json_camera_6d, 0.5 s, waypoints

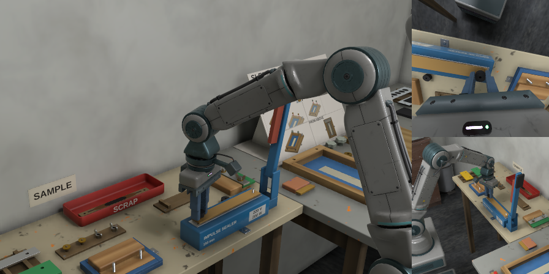R -15 175 1214, -3 91 41, -51 34 -79, 23. Camera 727, 3 -92 -40
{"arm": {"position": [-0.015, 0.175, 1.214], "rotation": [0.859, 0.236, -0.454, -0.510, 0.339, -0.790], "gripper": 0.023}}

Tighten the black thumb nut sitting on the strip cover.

{"arm": {"position": [-0.015, 0.174, 1.214], "rotation": [-0.050, 0.400, -0.915, -0.998, -0.051, 0.033], "gripper": 0.000}}
